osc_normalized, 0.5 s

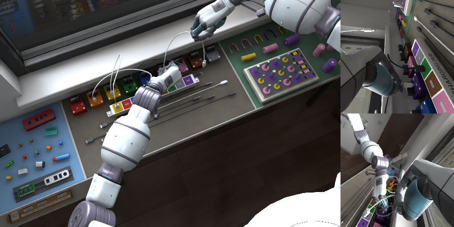R 741 -210 292, -2 34 -94, -5 94 34, 0, tips 24 49 134, 28 65 136, 9 56 79. L 780 -84 91, 77 -6 -63, -5 99 -16, 0, tips 21 -46 155, 25 -66 155, 8 -55 85. Base. Camera 148 151 1299, 34 -14 -93, -39 -92 0

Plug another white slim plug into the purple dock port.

[0.001, -0.003, -0.012, 0.000, 0.000, 0.000, 1.00, 0.000, 0.000, 0.000, 0.000, 0.000, 0.000, 0.000, 0.000, 0.000, -0.003, 0.000, -0.013, -0.047, 0.057, -0.011, 1.00, 0.000, 0.000, 0.000, 0.000, 0.000, 0.000, 0.000, 0.000, 0.000, 0.000, 0.000, 0.000]
